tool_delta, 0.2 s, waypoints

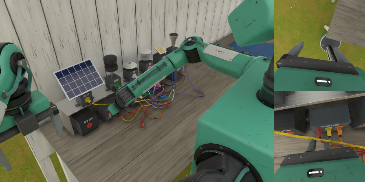R -161 736 859, -41 82 40, 70 0 72, 24. L -245 362 317, 0 100 0, 68 0 73, 110. Base. Camera 814, -3 57 82, 100 5 0

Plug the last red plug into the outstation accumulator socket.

R492506457516497477483 L499500499 B500500500
